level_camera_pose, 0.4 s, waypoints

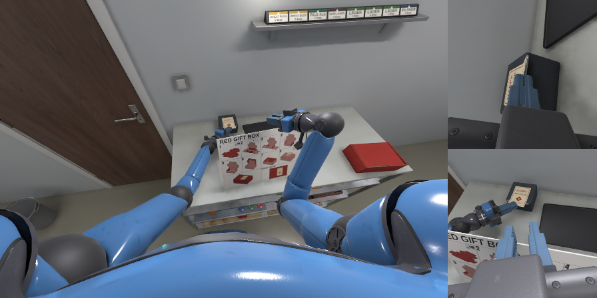R 202 444 456, -44 57 69, 84 -1 53, 20. L 33 704 633, 53 22 82, 4 96 -29, 0. Base. Head -4 56. Camera 791, 0 83 56, 100 0 0
R551611364456557569584499553020 L508676408553522582504596471000 B500500500 E500500

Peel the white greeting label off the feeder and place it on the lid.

R551611364456557569584499554020 L508677408553524581504595469000
